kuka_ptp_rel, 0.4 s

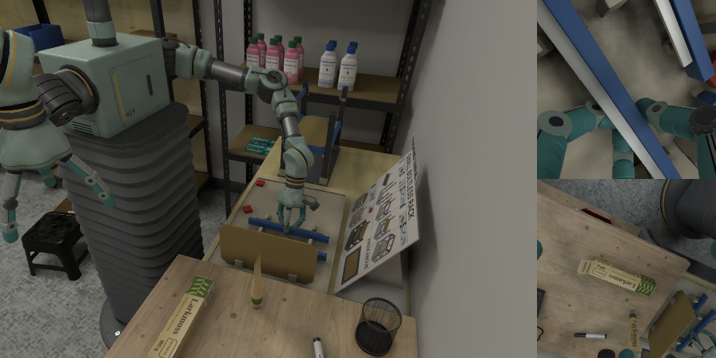R joints 139 82 -106 118 -134 155 64, 308 -439 418, 0 0 -100, 0 100 0, 142, tips 0 -82 147, 71 41 147, -71 41 147. L joints 80 19 -116 71 -91 52 -51, 562 58 34, 3 -31 -95, 9 -95 31, 7, tips 0 16 145, 6 -7 141, -5 -7 141. Torso joints 499. Base. Camera 798 -715 781, -31 77 -57, 92 39 3

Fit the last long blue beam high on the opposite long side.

L: PTP_REL {A1 0.08, A2 0.34, A3 -0.08, A4 0.49, A5 -0.16, A6 -0.13, A7 0.23}
L: GRIP(0.0)
